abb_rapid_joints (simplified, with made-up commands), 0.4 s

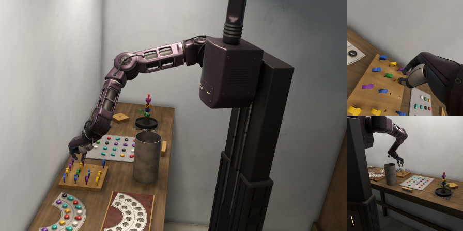R joints 78 14 -124 71 52 -72 110, 554 -120 950, -13 -17 -98, 83 -56 -1, 6, tips 13 26 105, 13 53 105, 6 36 62, -9 34 55, -19 34 49. Torso joints 861. Base. Camera 683 1199 1740, -32 -86 -41, -95 31 10
MoveAbsJ [77.7,13.6,-123.9,71.2,52.2,-71.6,109.6], v10, fine, tool0;
g_MoveTo 5.8;
Set_thumb [12.5,26.2,104.6];
Set_index [12.8,52.7,105.3];
Set_middle [5.6,36.4,61.9];
Set_ring [-8.5,33.9,55.4];
Set_little [-18.6,34.0,48.6];
Set_torso [861.1];
Set_base [0.0,0.0,0.0];

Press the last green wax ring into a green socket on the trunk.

MoveAbsJ [73.2,10.7,-123.1,64.0,49.6,-68.9,107.7], v80, fine, tool0;
g_MoveTo 6.0;
Set_thumb [12.9,26.1,104.5];
Set_index [12.1,52.9,105.4];
Set_middle [5.6,36.3,61.9];
Set_ring [-8.5,33.7,55.4];
Set_little [-18.5,34.0,48.6];
Set_base [-0.2,-0.1,0.0];
